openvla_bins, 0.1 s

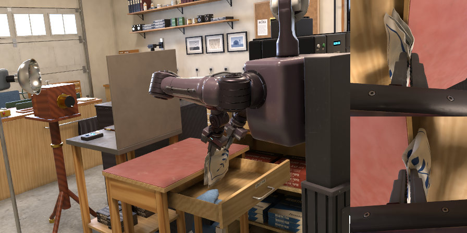R 249 141 1756, -31 84 45, 69 53 -49, 5. L 164 165 1667, -10 75 65, -69 -52 49, 4. Base. Camera 1372, -8 -98 -19

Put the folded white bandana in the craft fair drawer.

132 140 126 126 128 126 15 133 140 126 126 128 126 15 128 128 128
